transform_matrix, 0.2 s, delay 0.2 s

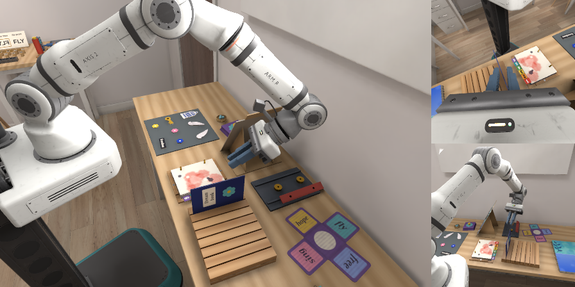R 358 -378 204, -61 48 -63, 65 76 -5, 16. Base. Camera -20 -723 669, 53 58 -62, 73 -69 -2
matrix: -0.451 0.653 -0.609 0.358 0.442 0.756 0.483 -0.378 0.775 -0.051 -0.630 0.204; gripper: 0.016
base: 0.000 0.000 0.000

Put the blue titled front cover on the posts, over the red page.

matrix: -0.581 0.417 -0.699 0.380 0.270 0.909 0.318 -0.389 0.768 -0.004 -0.641 0.207
